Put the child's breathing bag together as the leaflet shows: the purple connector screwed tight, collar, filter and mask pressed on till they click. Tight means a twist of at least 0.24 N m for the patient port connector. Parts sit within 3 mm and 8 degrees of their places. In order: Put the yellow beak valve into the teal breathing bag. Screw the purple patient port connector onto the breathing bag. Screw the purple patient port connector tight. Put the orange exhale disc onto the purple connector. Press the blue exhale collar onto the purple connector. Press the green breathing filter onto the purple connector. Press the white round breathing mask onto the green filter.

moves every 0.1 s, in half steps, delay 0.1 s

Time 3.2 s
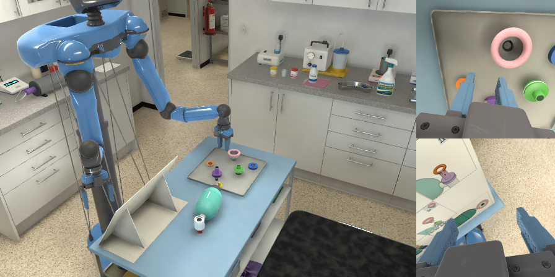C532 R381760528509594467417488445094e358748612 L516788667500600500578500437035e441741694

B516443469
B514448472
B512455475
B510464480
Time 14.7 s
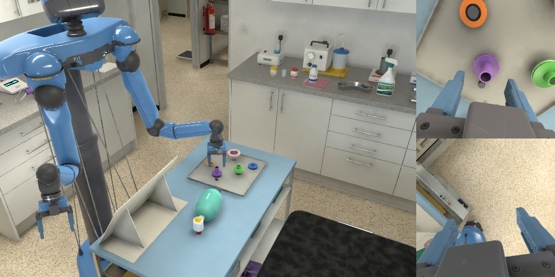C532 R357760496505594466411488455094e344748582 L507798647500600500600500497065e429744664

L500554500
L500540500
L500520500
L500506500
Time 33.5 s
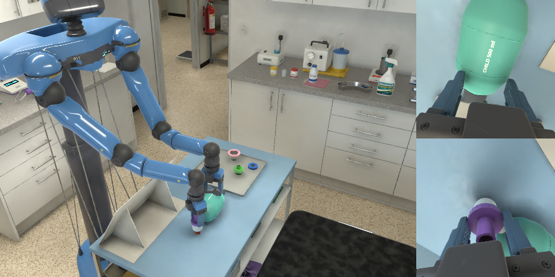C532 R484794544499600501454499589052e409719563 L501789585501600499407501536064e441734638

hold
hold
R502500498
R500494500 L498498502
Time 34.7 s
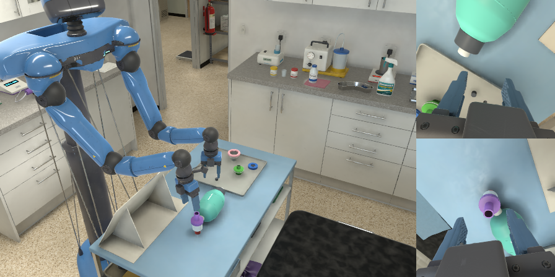C532 R476764540516599495428515567064e394732565 L500784615500600499400500501056e432742654

R443422470478448479500 L498508598500464500500
R441424469474450480500 L495510599500462500500
R437424468471454482500 L495512599502462500500
R435424468469456483500 L495514599502460500500
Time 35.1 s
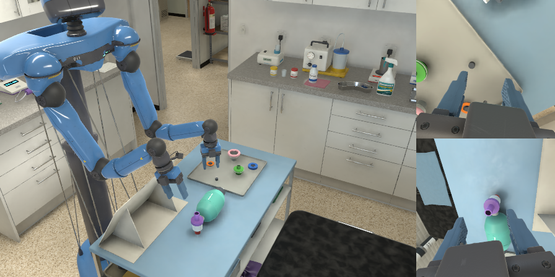C532 R463747533535593486413537532064e382739565 L499786636500600499404500473056e426745662

R435424468466458485500 L497514600502458500500
R438426466464462488500 L498514598502458500500
R447438470469468493500 L496516595500458500500
R459452479474476497500 L497520593500458500500
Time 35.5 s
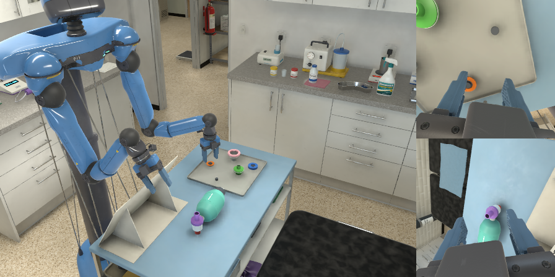C532 R450732527549584476413549497064e374742565 L498789658500600499417499444056e421747668

R478474489484488497500 L499524573502466498500
R493492494 L499526551502476498500
L499518526502488500500
hold
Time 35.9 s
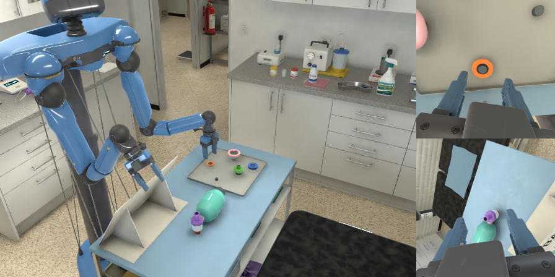C532 R447728525551582473414550489064e372742565 L498794670500600500429500429056e419747670

hold
R500500500
hold
hold
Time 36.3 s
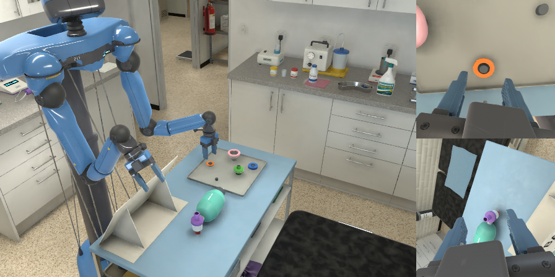C532 R447729525551582473414550489064e373742565 L498794670500600500429500429056e419747670

R500498502
hold
L500500500
hold
hold
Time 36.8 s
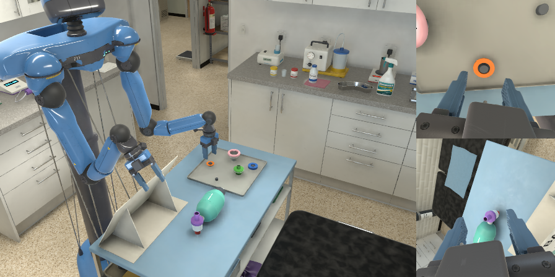C532 R447728525551582473414550489064e373742565 L498794670500600500429500429056e419747670

L499530504500498500500
L501560506
L501564506500498500500
L501548504
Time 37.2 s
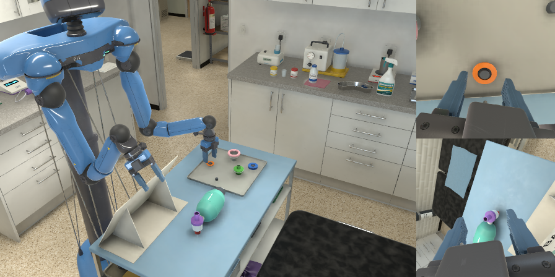C532 R447728525551582473414550489064e373742565 L498804671500600500430500428056e418747670

L500526502
L498508500
hold
L500498500500500500474
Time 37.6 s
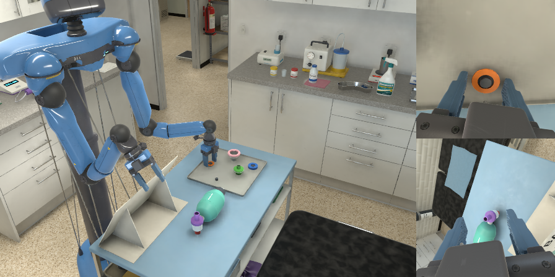C532 R447728525551582473414550489064e373742565 L498808671500600500430500428056e418747670

hold
hold
L500500500
hold
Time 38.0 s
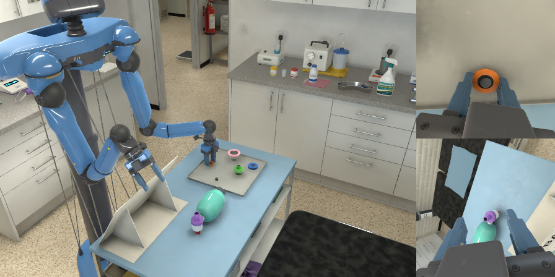C532 R447728525551582473414550489064e373742565 L498808671500600500430500428040e418747670

hold
hold
hold
L500500500500500500511
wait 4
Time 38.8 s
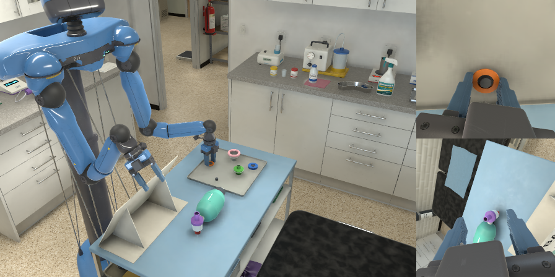C532 R447728525551582473414550489064e373742565 L498808671500600500430500428051e418747670

hold
hold
L500502498
L500502498500500500479
hold
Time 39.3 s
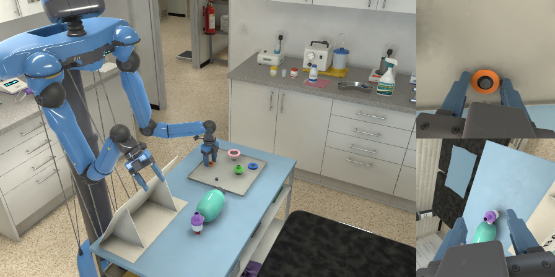C532 R447728525551582473414550489064e373742565 L498808671500600500430500428051e418747670

hold
L500500500
hold
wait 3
L499478485498504498500
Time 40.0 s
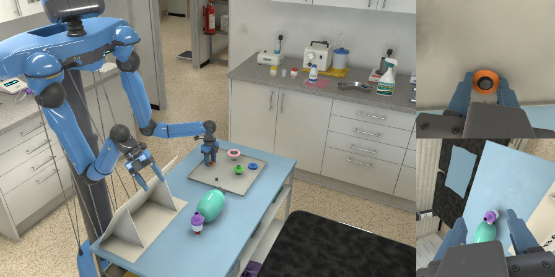C532 R447728525551582473414550489064e373742565 L498808671500600500430500428040e418747670

L497454465499510496500
L494444440501518496500
L492444421499524496500
L492446410499528494500
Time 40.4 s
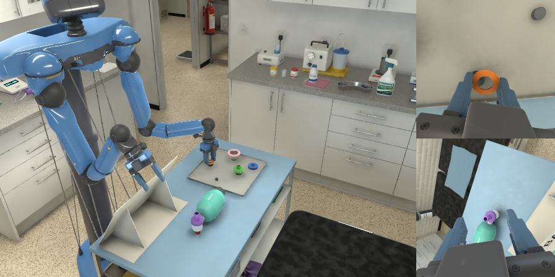C532 R447728525551582473414550489064e373742565 L498798661503600500424502436040e416747668

L491450406497530493500
L492454404497528493500
L492454404497528495500
L492456404497528495500
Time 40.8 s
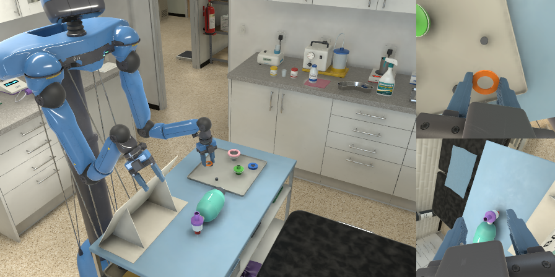C532 R447728525551582473414550489064e373742565 L496788640508600498412506453040e417747665

L492458402497528495500
L490460400497526495500
L490460400496526497500
L488462399496526499500
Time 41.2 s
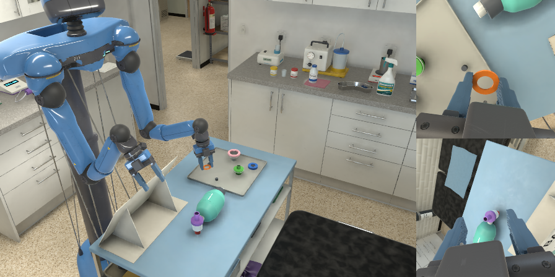C532 R447728525551582473414550489064e373742565 L494778619511599495404509472040e422746659

L488464399498524500500
L488468399498522500500
L486470399498522500500
L486474399500522502500
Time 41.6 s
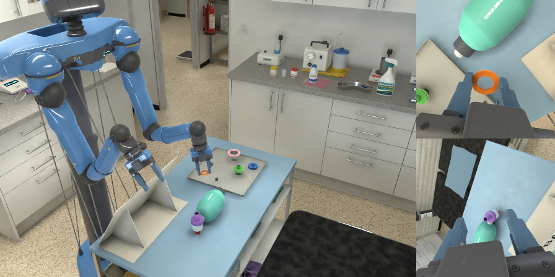C532 R447728525551582473414550489064e373742565 L491771597510599492401509490040e429742648

L487478397502522502500
L485484397502520502500
L485492397504518503500
L485498397505516505500
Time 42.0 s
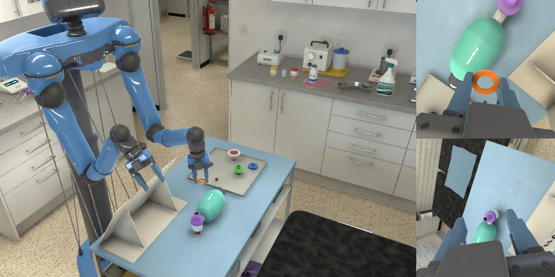C532 R447728525551582473414550489064e373742565 L488767574507599492400508506040e435734633

L487504397505516505500
L486512401505516505500
L487518405505514505500
L489522418504510503500
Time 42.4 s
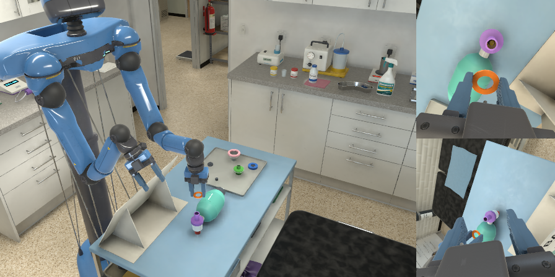C532 R447728525551582473414550489064e373742565 L485769551502600497402503518040e440722616

L491524435504508503500
L495522458
L498516479500502500500
L500510492
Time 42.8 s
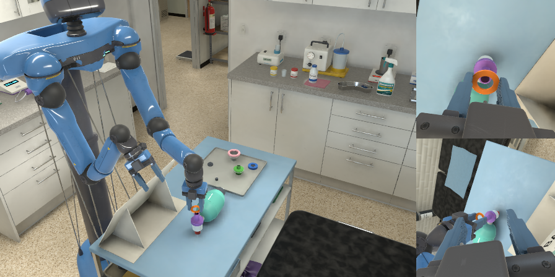C532 R447728525551582473414550489064e373742565 L483774538500600500403500524040e442712607

L500502500500500500500
L502500502
hold
hold
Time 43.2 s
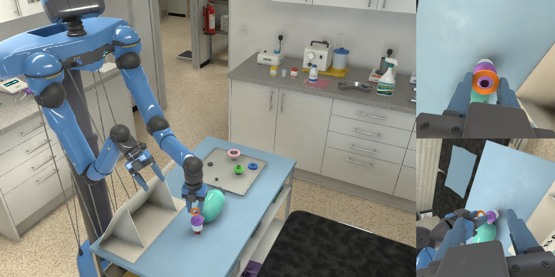C532 R447728525551582473414550489064e373742565 L483775538500600500403500524040e442711607

hold
L501502516500498500500
L502506531
L502516531500498500500
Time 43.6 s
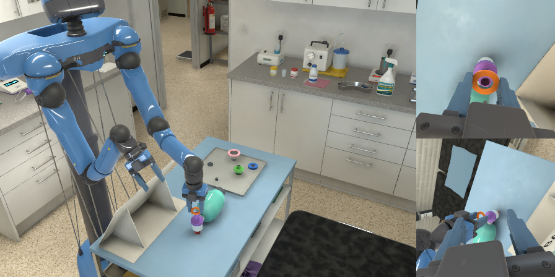C532 R447728525551582473414550489064e373742565 L484775542500600500403500523040e441715610

L502522521500498500500
L502526511500498500500
R500500500 L499526504
L500518500
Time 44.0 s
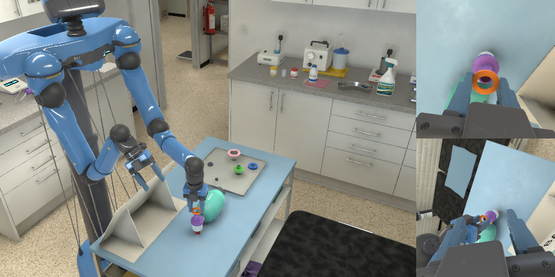C532 R447728525551582473414550489064e373742565 L484781545500600500402500522040e441717612

L500508498
L500504500
hold
hold
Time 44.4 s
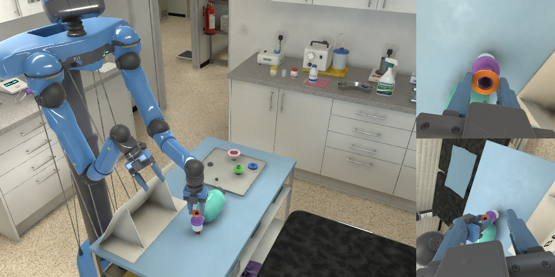C532 R447728525551582473414550489064e373742565 L484782544500600500402500522040e441717612

L500502500
hold
L500502500
hold
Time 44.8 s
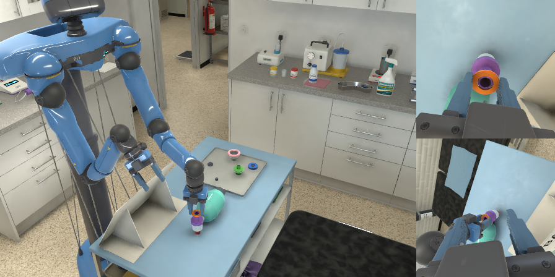C532 R447728525551582473414550489064e373742565 L484783544500600500402500522040e441717612

hold
hold
L500518500
L500534500
L500538500
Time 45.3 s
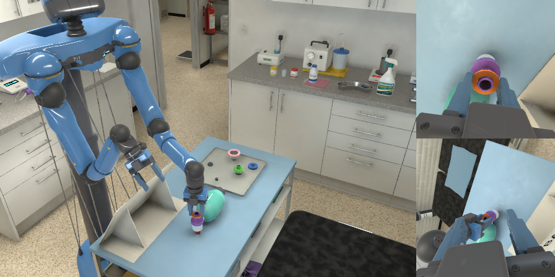C532 R447728525551582473414550489064e373742565 L484787544500600500402500522040e441716611

L500532500500500500515
L500518500
hold
hold
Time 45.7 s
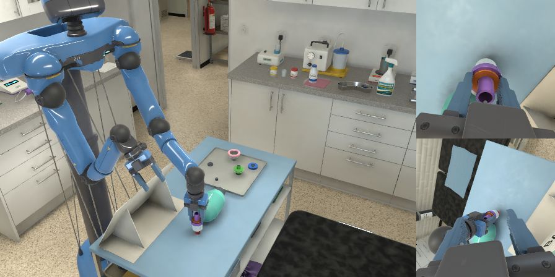C532 R447728525551582473414550489064e373742565 L484791544500600500402500522046e442715610

hold
hold
R498496498 L500494502
R494480489497502495500 L503470507500498500500
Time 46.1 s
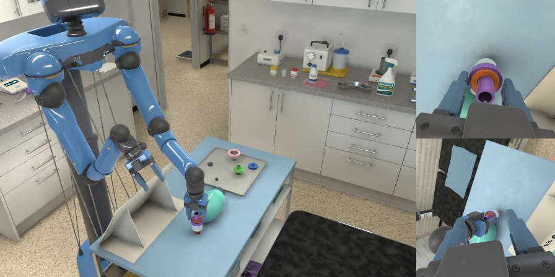C532 R447728525551582473414550489064e373742565 L484791545500600500402500522055e442715611

R490460478492506488500 L511446515500496500511
R487438467490510481500 L529436539502492502500
R484426460486510477500 L544440564504486503500
R484430462486510477500 L555456581505482503500
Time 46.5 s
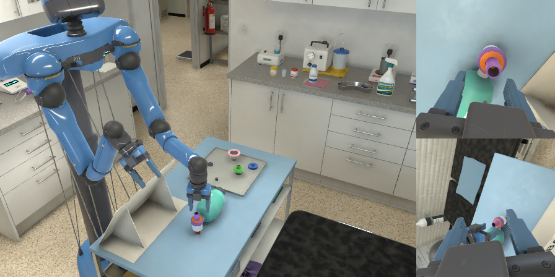C532 R445716518559572464421560490064e374741562 L490778553499600501401499515066e443720617

R486444468488510481500 L559472590505480503500
R494466480492506488500 L560484594504478503500
L560488592504478503500
L558490594502478502500
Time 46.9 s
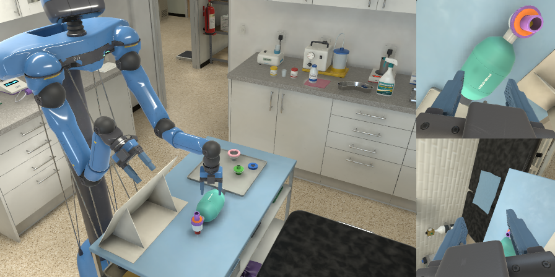C532 R443708514564564458426567489064e374741560 L503774572497600503400497499066e448724626

L556492594502476500500
L556496595502476500500
L556496594500478498500
L554498595498478498500
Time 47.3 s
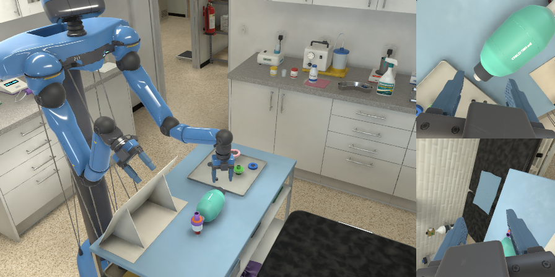C532 R443708514564564458426567489064e374741560 L515772593496600502402497482066e452727636

L554500595500476498500
L556498595500476498500
L556500595500476498500
L554500595498478498500
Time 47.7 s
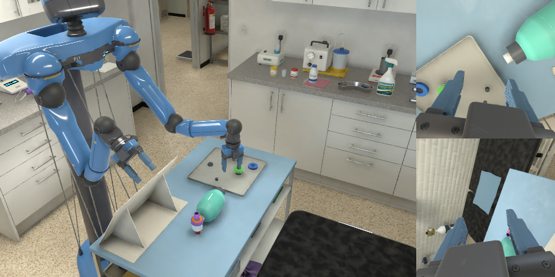C532 R443708514564564458426567489064e374741560 L529773617497600501408497462066e457727646

L554500595499478496500
L554500595501478496500
L552500595500478498500
L547500586501480496500
